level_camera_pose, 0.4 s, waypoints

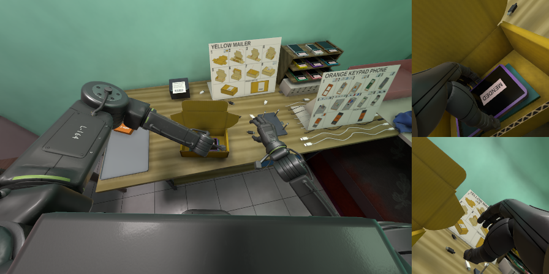R 193 457 330, -17 71 68, -17 -70 69, 50, tips 12 8 105, 17 71 105, 3 71 105, -10 71 102, -23 73 92. L -2 588 337, 0 100 2, 1 2 -100, 66, tips 13 1 104, 18 -77 105, 3 -78 105, -11 -77 102, -23 -71 93. Base. Head 1 57. Camera 610, 0 84 54, 100 0 0
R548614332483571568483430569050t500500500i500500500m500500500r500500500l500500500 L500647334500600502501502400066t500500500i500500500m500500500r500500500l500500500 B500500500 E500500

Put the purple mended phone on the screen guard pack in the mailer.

Ri500501500 L500647334500600502501502400071t500503500i500497500m500497500r500497500l500498499 E499500
